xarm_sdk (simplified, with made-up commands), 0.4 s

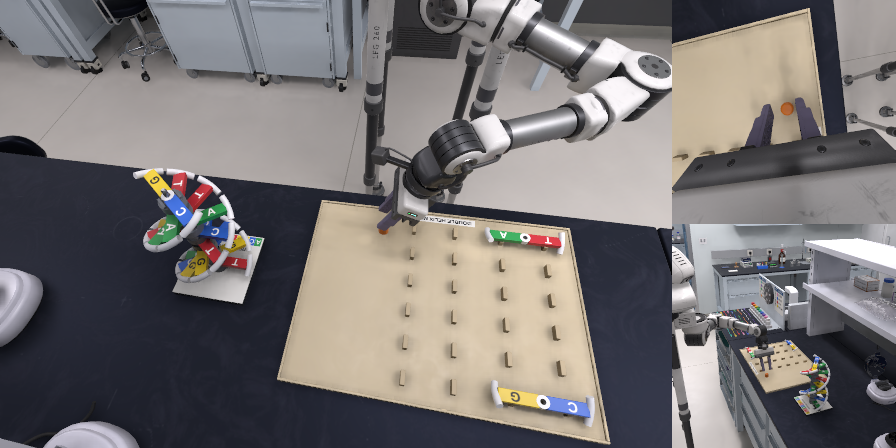R 607 -83 65, 1 -43 -90, -100 -3 0, 32. Base. Camera 1009 -79 668, -52 -14 -84, -17 98 -6
arm.set_servo_cartesian([607.4, -83.4, 65.0, -179.8, -25.3, -88.6])
arm.set_gripper_position(246)
base.move(0.0, 0.0, 0.0)

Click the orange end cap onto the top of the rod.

arm.set_servo_cartesian([607.5, -83.6, 30.6, -179.9, -25.3, -88.6])
